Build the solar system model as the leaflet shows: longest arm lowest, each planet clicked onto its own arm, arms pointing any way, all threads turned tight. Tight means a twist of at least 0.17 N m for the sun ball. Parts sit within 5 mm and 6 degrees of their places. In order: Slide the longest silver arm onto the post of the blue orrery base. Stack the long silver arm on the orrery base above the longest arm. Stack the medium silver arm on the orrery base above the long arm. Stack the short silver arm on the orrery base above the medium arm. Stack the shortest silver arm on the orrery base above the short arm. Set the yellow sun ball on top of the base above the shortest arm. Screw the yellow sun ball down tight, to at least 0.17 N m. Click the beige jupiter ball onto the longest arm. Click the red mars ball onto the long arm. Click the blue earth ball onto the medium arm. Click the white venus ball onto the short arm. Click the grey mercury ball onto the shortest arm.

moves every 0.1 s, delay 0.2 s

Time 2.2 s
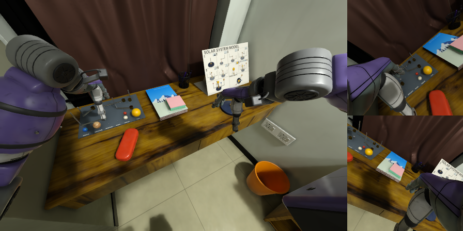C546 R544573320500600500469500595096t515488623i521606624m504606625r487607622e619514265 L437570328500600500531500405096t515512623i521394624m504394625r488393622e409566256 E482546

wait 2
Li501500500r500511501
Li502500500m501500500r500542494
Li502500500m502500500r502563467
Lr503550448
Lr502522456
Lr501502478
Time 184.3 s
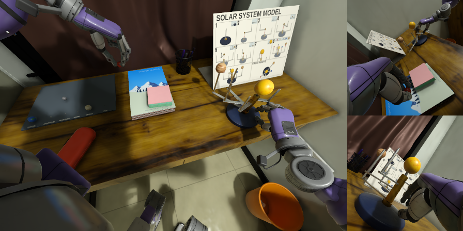C555 R580590314507567574506426567015t515532624i521561626m504562626r488562622e612549203 L457553342500600500403500478008t515465625i524442626m506441625r490457556e385523283 E530555

L558495505500507499500t501485495
L558497504501507499500
L558498504501507499500e538494534
L558499504500507500500e541493532
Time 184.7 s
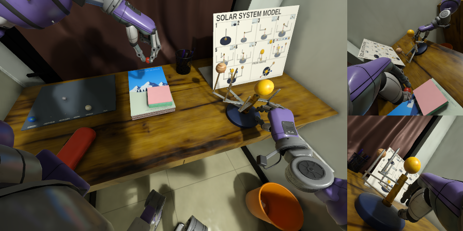C555 R580590314507567574506426567015t515532624i521561626m504562626r488562622e612549203 L480551344500600499401500488008t515465625i524442626m506441625r490457556e397522300 E530555

L557500505500507500500e544494529
L558501505501507500500e548496527
L558499505501507499500e549497523
L557500504500507499500e551496519
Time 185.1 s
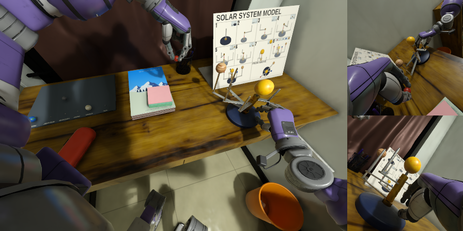C555 R580590314507567574506426567015t515532624i521561626m504562626r488562622e612549203 L505551346499600499400499498008t514465625i524442626m506441625r490457556e414519314 E530555

L557500504500507499500
L557500504501507500500
L557501504501507500500
L558500504501507499500
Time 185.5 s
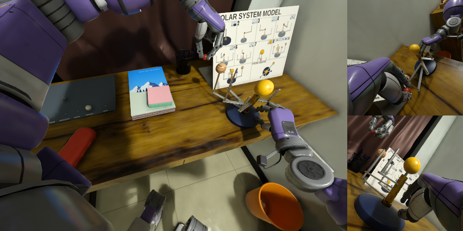C555 R580590314507567574506426567015t515532624i521561626m504562626r488562622e612549203 L529551348500600499400500508008t514465625i524442626m506441625r490457556e436518323 E530555

L557501505500507499500
L549505504500506500500
L536511503501505500500
L520512502
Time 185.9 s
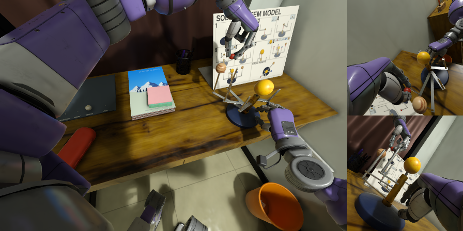C555 R580590314507567574506426567015t515532624i521561626m504562626r488562622e612549203 L553551350500600499402500519008t514465625i524442626m506441625r490457556e462518324 E530555

hold
hold
hold
hold
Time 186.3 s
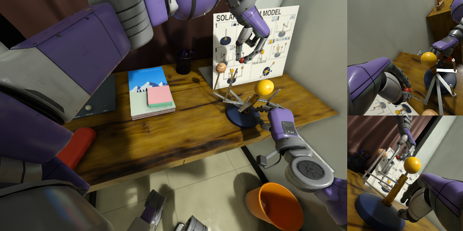C555 R580590314507567574506426567015t515532624i521561626m504562626r488562622e612549203 L560555350500600500402500522008t514465625i524442626m506441625r490457556e475519322 E530555

hold
hold
L500499501
hold
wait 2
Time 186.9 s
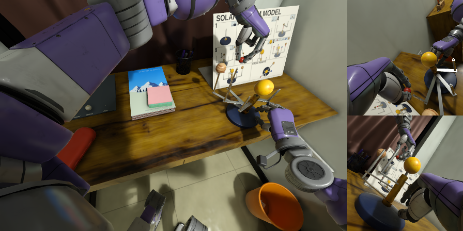C555 R580590314507567574506426567015t515532624i521561626m504562626r488562622e612549203 L560555350500600500402500522008t514465625i524442626m506441625r490457556e475519322 E530555

L500505500499500499500e499501501
L500511500498500499500e499504501
L500514501497500499500e499508500
L500513501e499509500
R500503500 L500510500499500499500e498506501
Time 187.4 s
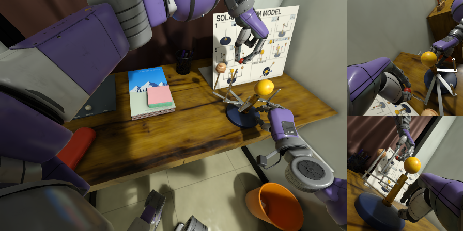C555 R580590314507567574506426567015t515532624i521561626m504562626r488562622e612549203 L560557350501600499402501522008t514465625i524442626m506441625r490457556e474520322 E530555

R500506500 L500507500
R500508500 L500505500
R500508500 L500505500
hold
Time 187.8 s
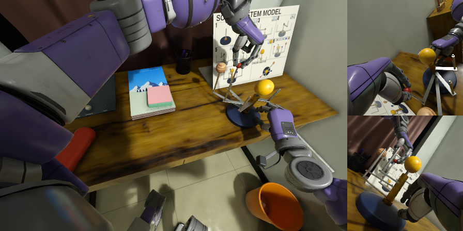C555 R580591314507567574506426567015t515532624i521561626m504562626r488562622e612549203 L560561350502600497402503522008t514465625i524442626m506440625r490457556e474522322 E530555

L500502500
Rt500496501
hold
Rt500495502 Lt503483494i498510496m500509496
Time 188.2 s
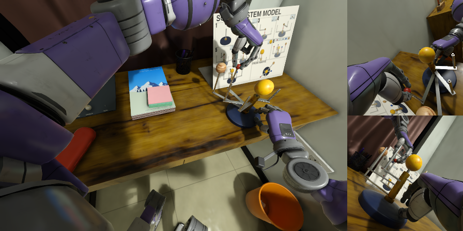C555 R580593314507567574506426567011t515535623i521561626m504562626r488562622e612550203 L560562351502600497402503522008t514465625i523442626m506440625r490457556e474523323 E530555

Rt500494502 L500505500t503479492i498512495m500510495
L500509500
Rt500493502 L500512500t504478492
L500514500
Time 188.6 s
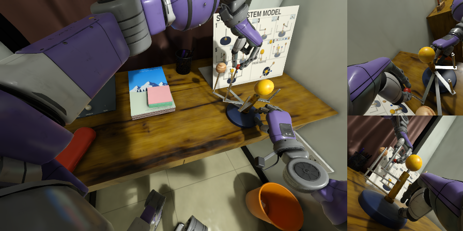C555 R580593314507567574506426567012t515535624i521561626m504562626r488562622e612550203 L560562351502600497402503521008t514465625i524443625m506441625r490457556e474523323 E530555

Rt500492502 L500514500
Rt500492501 Lt504477491i498510496
hold
Rt500491501
L500511499
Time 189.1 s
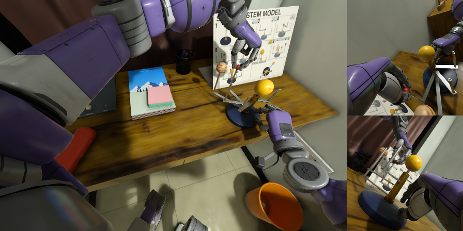C555 R581593314507567574506426566012t515534624i521561626m504562626r488562622e612550203 L560563351503600497402504521008t514465624i524444625m506441624r490457556e474524323 E530555

Rt500491502 L500506499
Rt500490502 L500500499
L500496499
L500493499
L500493500t503481493i498508497m500508497
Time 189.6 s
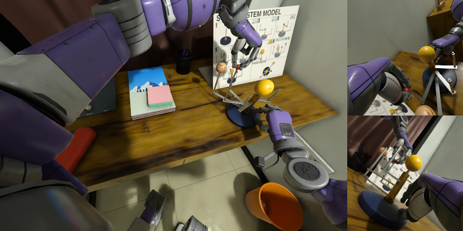C555 R581592314507567574506426566013t515534624i521561626m504562626r488562622e612550203 L560562351502600497402503521007t514465624i524444625m506440624r490457556e474524323 E530555

Rt499489502 Lt502484495i498507498m500507498
Lt502483494i497509497m500509497
L500499501t502481493i497511496m499510496
R500504500t499488502 Lt502479492i497513495m499512494
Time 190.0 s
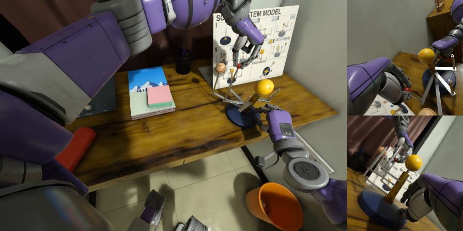C555 R580592314507567574506426566013t516533624i521561626m504562626r488562622e612550203 L560560350502600497402503522008t515464624i525442626m506439625r490457556e474523323 E530555

hold
R500500500t498488502 L500502501m500511495
R500494499 L500505501t502482494i497510496m500509496
R499487493t498488502 L500505501t501492498i499504499m500504499
R499481485t499493501 Lt500499500i500499500m499500500
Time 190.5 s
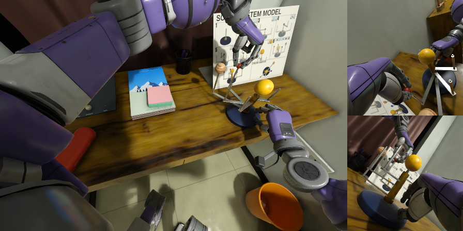C555 R581592314507567574507426566014t516532624i521561626m504562626r488562622e612550203 L560561350502600497402503522007t515464624i524443626m506440625r490457556e474523323 E530555

R499470478t500504500 Lt500500499i500498500m500499500
R499462474499499500500t501509499e506473472 L500500499t501501499i500498500m500498500
R503454476496497500500t501509499e505465469 L500493499t501501499i500497500m500497500
R507451480493495500500t501506499e502464467 L499485499t501504500i500495500m500495500
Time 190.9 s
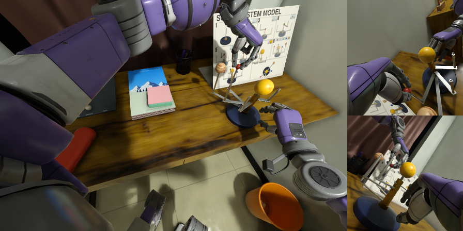C555 R580584309507567574507426567024t514523626i521561626m504562626r488562622e613545197 L560562351502600497402503522011t514466625i524441626m506439625r490457556e474523322 E530555

R511454479492494500500e498466463 L491478498500498500500t500509500i500490500m500490500r500502505
R513460475491493501500e494470458 L479476497500496500500t500508500m500493500r500501505
R513470474492493501500e491479461 L472479496500494500500t500503500i500497500m500499500r500501505
R512479476493494501500 L473487495500494500500t501504500i499496500m500498500r500501505
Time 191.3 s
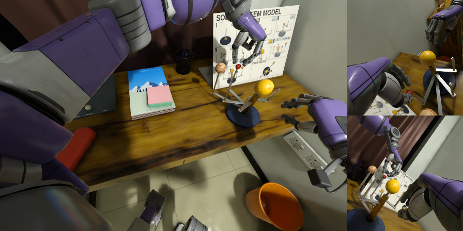C555 R583565299504573568502432573015t515532625i521561626m504561626r488562622e614531183 L559556350502600497402503521021t515471624i524435626m506433625r490458557e472521323 E530555

R512487479494495500500 L475496495500495500500r500501505e467496503
R512490481494496500500 L475499496500496500500t500503500
R511490481494496500500 L475499496500495500500
R511491480494495500500 L474499495500495500500
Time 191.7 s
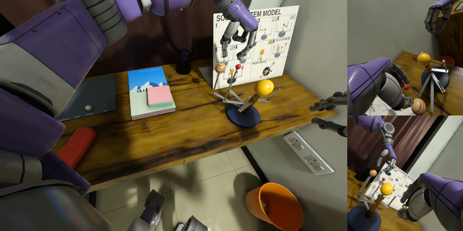C555 R588556289498579561496439579015t515532625i521561626m504561626r488562622e610525169 L548551348502600498401503513033t515477624i524429626m506429625r490460564e458518325 E530555

R512493477493494499500 L472499495500495501500
R512494476493494499500 L472500495499495501500
R513494474492494499500e489504484 L470500495499494500500
R518494466490492499500e489507483 L461500493500492500500e456499489
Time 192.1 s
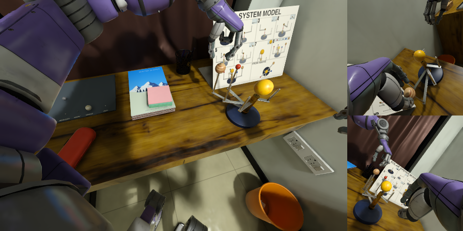C555 R593552280495584553491446584015t515532625i521561626m504561626r488562622e606525161 L537550346502600498400502506035t515478624i523428626m506428625r490460566e445518324 E530555

R522494458488490498500e488508483 L450500491500491500500e447498484
R523494453487488498500 L444499490500490501500
R522499453487489497500 L444501490500489501500
R519505463489491497500 L446500490500489501500
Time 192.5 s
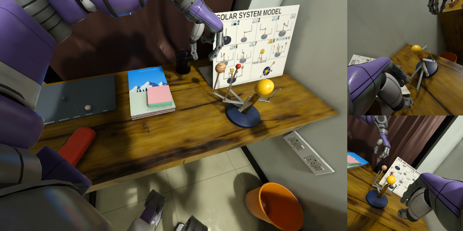C555 R600550266492591541480458589015t515532625i521561626m504561626r488562622e601527153 L521550343503600498400503495035t515478624i523428626m506428625r490460566e427518320 E530555

R514510474491494498500 L445500490499490500500
R508508486 L444500490499490500500
R502503496498499499500 L445500490499490501500
L445500490500489501500
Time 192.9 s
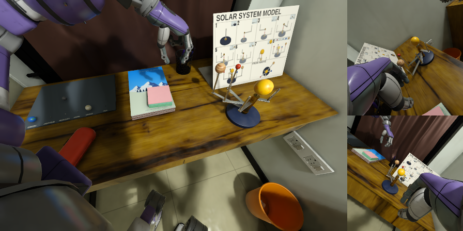C555 R608551250490596526467472590015t515532625i521561626m504561626r488562622e598528149 L497550339503600499402502479035t515478624i523428626m506428625r490460566e406520308 E530555

L445500490500489501500
L445500490500490501500
L445500490499490501500e473509454
L444501490499489501500e477511453
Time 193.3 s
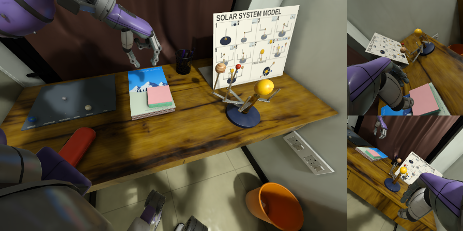C555 R608552249491597524466474590015t515532625i521561626m504561626r488562622e598528149 L474550334502600500407502464035t515478624i523428626m506428625r490460566e389522290 E530555

L444500491500489500500
L446500491500490500500
L446500490499490501500
L446500490499490501500e493510460
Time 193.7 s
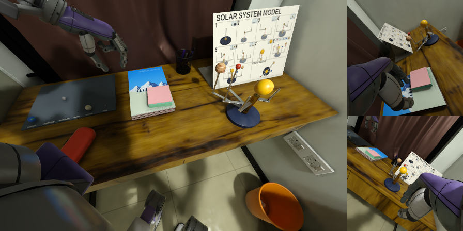C555 R608552249491597524466474590015t515532625i521561626m504561626r488562622e598528149 L451550330502600500413502450035t515478624i523428626m506428625r490460566e379526270 E530555

L444500490500489501500
L444500490500489501500
L445500490500489501500
L446502490500490501500e501507472
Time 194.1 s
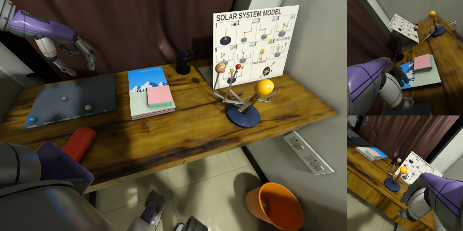C555 R608552249491597524466474591015t515532625i521561626m504561626r488562622e598528149 L428550326502600500422502438035t515478624i523428626m506428625r490460566e376530252 E530555

L445503490500490501500e502507476
R500500500 L445505491500489501500e502504478
L445507491499489501500e502502481
L445510490499489501500e503504485
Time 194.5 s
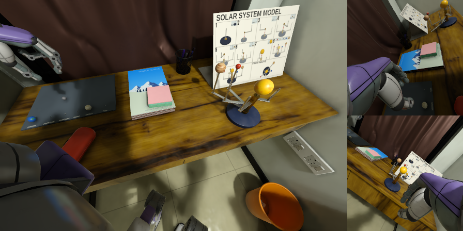C555 R608552249491597524466474591015t515532625i521561626m504561626r488562622e598528149 L405551321501600501432501427035t515478624i523428626m506428625r490460566e377533239 E530555

L446512490500490501500
L447516490500490501500
L451521491500490501500
L455528492500490501500
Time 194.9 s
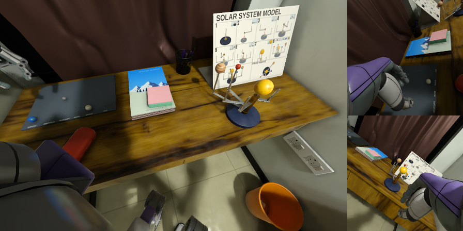C555 R608552249491597524466474590015t515532625i521561626m504561626r488562622e598528149 L382555317501600500444501417035t515478624i523428626m506428625r490460566e378535232 E530555

L459535493500491501500
L469544495500493501500
L479548497500494501500e505522498
L490543499e505520498
